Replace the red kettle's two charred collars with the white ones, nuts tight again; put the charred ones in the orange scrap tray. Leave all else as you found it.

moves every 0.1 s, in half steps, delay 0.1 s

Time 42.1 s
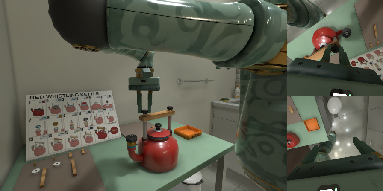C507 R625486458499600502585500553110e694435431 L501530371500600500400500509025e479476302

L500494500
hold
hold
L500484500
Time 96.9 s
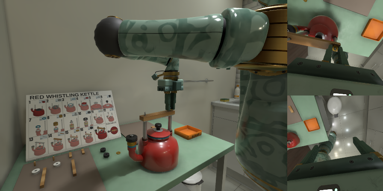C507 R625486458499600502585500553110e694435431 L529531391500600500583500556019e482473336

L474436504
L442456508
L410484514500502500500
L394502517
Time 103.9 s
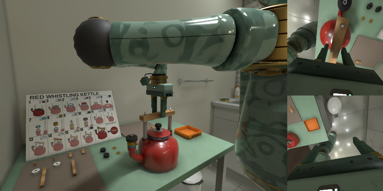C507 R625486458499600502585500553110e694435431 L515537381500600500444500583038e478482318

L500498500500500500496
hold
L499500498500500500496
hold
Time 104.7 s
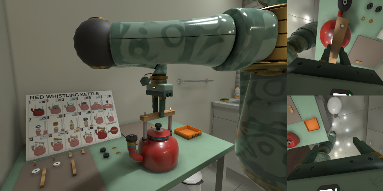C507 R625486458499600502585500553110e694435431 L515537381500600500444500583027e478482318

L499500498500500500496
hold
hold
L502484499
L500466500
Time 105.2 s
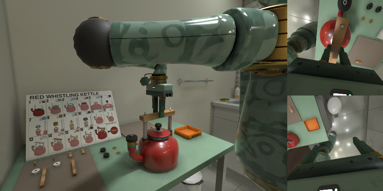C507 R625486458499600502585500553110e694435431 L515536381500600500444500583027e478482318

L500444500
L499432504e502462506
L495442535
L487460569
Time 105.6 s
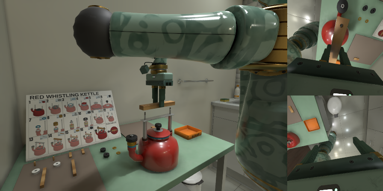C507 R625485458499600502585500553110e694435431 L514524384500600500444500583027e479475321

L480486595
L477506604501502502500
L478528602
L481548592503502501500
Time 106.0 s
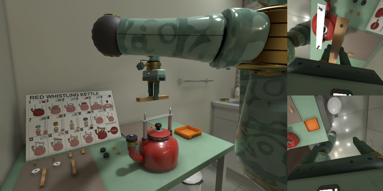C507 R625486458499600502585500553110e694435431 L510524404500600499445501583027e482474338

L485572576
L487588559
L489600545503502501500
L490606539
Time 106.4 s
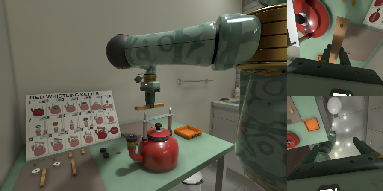C507 R625486458499600502585500553110e694435431 L507542418500600499445501584027e486483349

L493606536
L493606536502502499500
L494606533
L495604529
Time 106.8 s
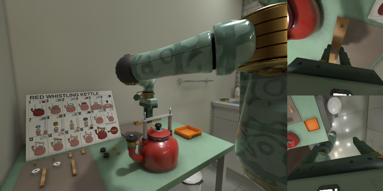C507 R625486458499600502585500553110e694435431 L506564425501600499446501584027e491495356

L495596518
L498580507
L500556500
L499532498503500501500
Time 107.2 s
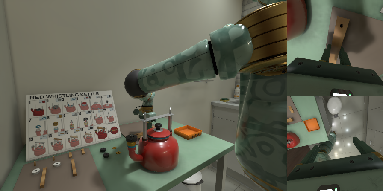C507 R625486458499600502585500553110e694435431 L505581428500600499446501584027e496504359

hold
L502504499
hold
hold
L501502497500500500511
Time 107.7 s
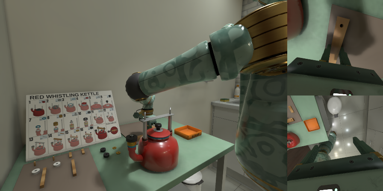C507 R625486458499600502585500553110e694435431 L505582428500600500446500584027e497505359

hold
L500500500
L500498500
hold
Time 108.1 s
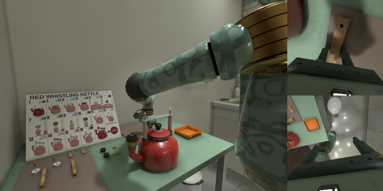C507 R625486458499600502585500553110e694435431 L505582428500600500446500584038e497506359

hold
hold
L500482500
L499458498
L500428494
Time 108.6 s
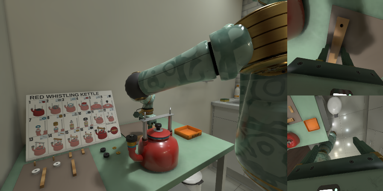C507 R625486458499600502585500553110e694435431 L505579428500600500446500584038e495503358

L502406487
L505396477
L509394468
L509392462
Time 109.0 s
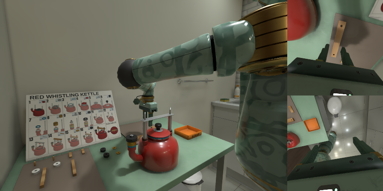C507 R625486458499600502585500553110e694435431 L506558424500600501446499584038e489492353

L508394460498498501500
L508394460
L509396457497498499500
L511404444
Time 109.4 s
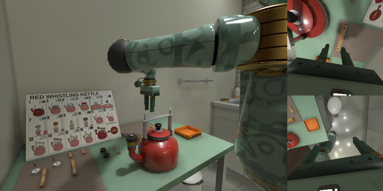C507 R625486458499600502585500553110e694435431 L508536415500600501445499584038e485480346

L517420427497498499500
L519444408
L521466396498498501500
L522484392
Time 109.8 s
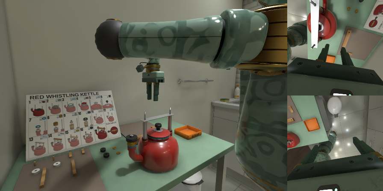C507 R625486458499600502585500553110e694435431 L511523398499600501444499583038e481475332

L522498398
L518512425497498499500e491506440
L511520455e497504463
L504516480
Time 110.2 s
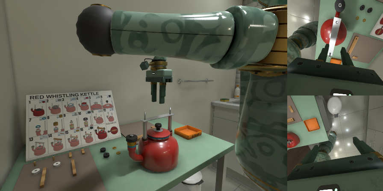C507 R625486458499600502585500553110e694435431 L515525382499600500443499582038e479476319

L502506493
hold
hold
hold
hold
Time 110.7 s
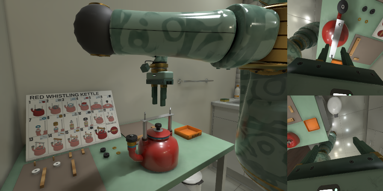C507 R625486458499600502585500553110e694435431 L515526381500600500443500582038e479476319

hold
L499514498
L499530498
L500548500
L500556500
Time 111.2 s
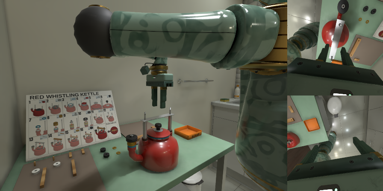C507 R625486458499600502585500553110e694435431 L515530381500600500444500583038e478479319

L500546500
L500528500
L500512500502500499500
hold
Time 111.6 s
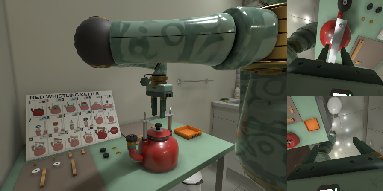C507 R625486458499600502585500553110e694435431 L515539381500600499443500583038e478482319

hold
L501498497500500500496
hold
L500500500500500500496
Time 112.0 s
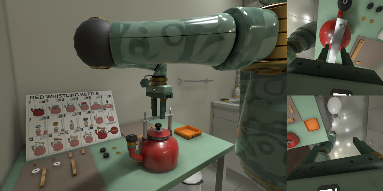C507 R625486458499600502585500553110e694435431 L515539381500600500444500583034e478482318

L500500500500500500496
L500500500500500500496
L502498499500500500496
L500498500500500500496
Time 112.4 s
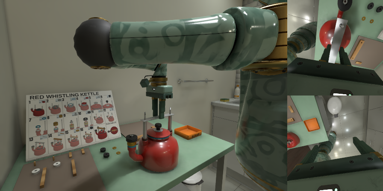C507 R625486458499600502585500553110e694435431 L515539381500600500444500583026e478482318

L500500500500500500496
hold
L501500497500500500496
hold
hold
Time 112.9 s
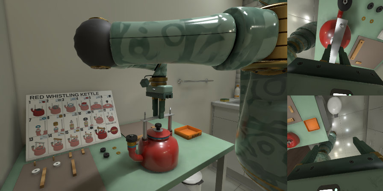C507 R625486458499600502585500553110e694435431 L515539381500600500444500583026e478482318

L500500500500500500505
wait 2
L500486500
L499468498
L500446500
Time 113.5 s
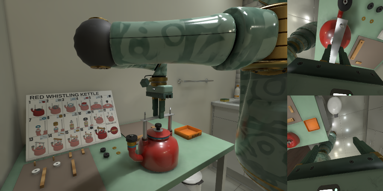C507 R625486458499600502585500553110e694435431 L515537381500600500444500583025e478481318

L499434503
L493436525
L487448550
L479472578500502500500
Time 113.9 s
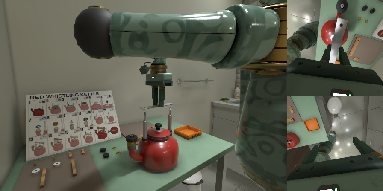C507 R625485458499600502585500553110e694434431 L514524384500600500444500583025e479475323

L472496595
L471518600
L471532598
L474550588503502501500
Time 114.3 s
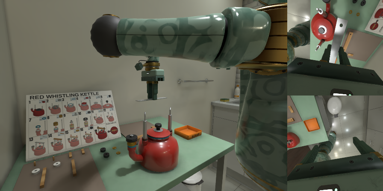C507 R625486458499600502585500553110e694434431 L508525404501600499444501583025e482475339

L477568579
L480582567
L481588559
L484592556503502501500
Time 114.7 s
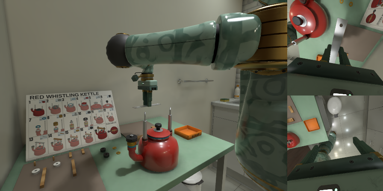C507 R625486458499600502585500553110e694434431 L504539420501600499445501584025e487483351

L484592556
L484592556
L484594554503502501500
L485596551
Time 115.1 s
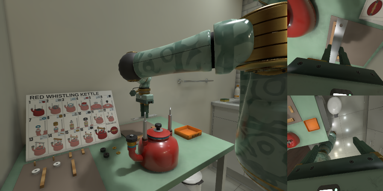C507 R625486458499600502585500553110e694434431 L501558431501600499446501584025e495494362

L486594547
L492586528
L497574509
L498552501
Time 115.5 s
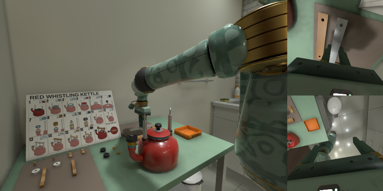C507 R625486458499600502585500553110e694434431 L498577439501600499446501584025e506504370

L499530498
L500514500
hold
hold
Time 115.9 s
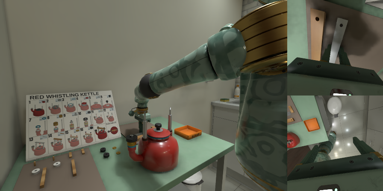C507 R625486458499600502585500553110e694434431 L498583439500600500447500584025e508506371

hold
hold
L499502498
L499504498
L500498500
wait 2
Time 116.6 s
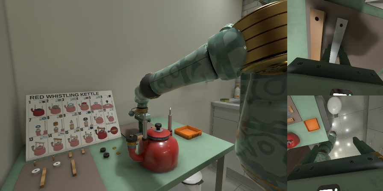C507 R625486458499600502585500553110e694435431 L498583439500600500447500585025e508506371

hold
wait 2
L501500497500500500511
hold
hold
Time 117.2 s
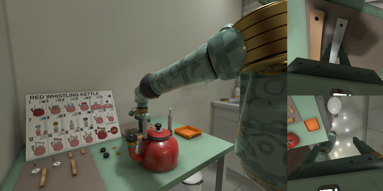C507 R625486458499600502585500553110e694435431 L498583439500600500447500585034e508506371

hold
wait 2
L499480498
L499458496
L501430485
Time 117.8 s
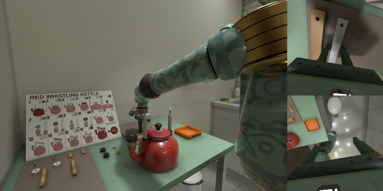C507 R625486458499600502585500553110e694435431 L498580439500600500446500584036e505504369

L503412470500500500496
L504402453
L504402440
L503404436497498499500
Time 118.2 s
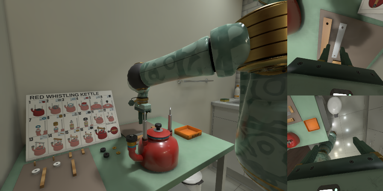C507 R625486458499600502585500553110e694435431 L499562432500600501446499584032e493493358

L503406436
L504404436
L504406434
L505408431
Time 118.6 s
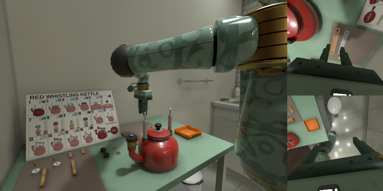C507 R625486458499600502585500553110e694435431 L499542419500600501445499584032e485482346

L505412425497498499500
L506428414
L504446402
L505468393497498499500
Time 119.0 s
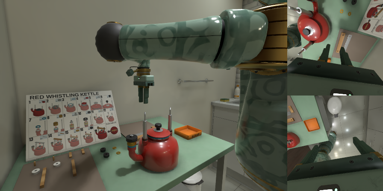C507 R625486458499600502585500553110e694435431 L500526403500600501445499583032e480475330

L506482387
L506494387
L506502395
L506512422
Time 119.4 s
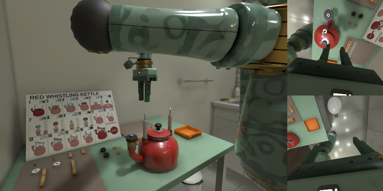C507 R625486458499600502585500553110e694435431 L501523380500600501444499583032e479476308

L504520453
L502516480498498501500
hold
hold
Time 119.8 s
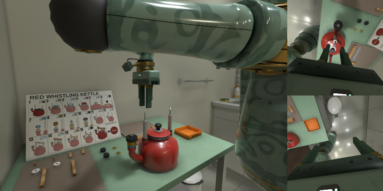C507 R625486458499600502585500553110e694435431 L501526371500600500443500582032e479477302

hold
hold
L499500498
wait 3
L499512498
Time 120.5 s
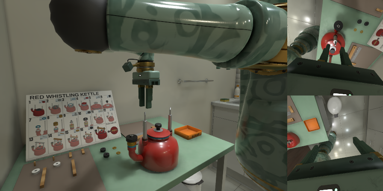C507 R625486458499600502585500553110e694435431 L501526371500600500443500582032e479477302

L497526499
L497550499
L499566498
L502570499
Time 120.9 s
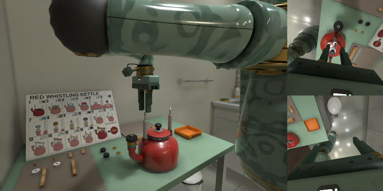C507 R625486458499600502585500553110e694435431 L501533371500600500443500582032e479481302

L502560499
L500542500
L500524500502500499500
L500510500
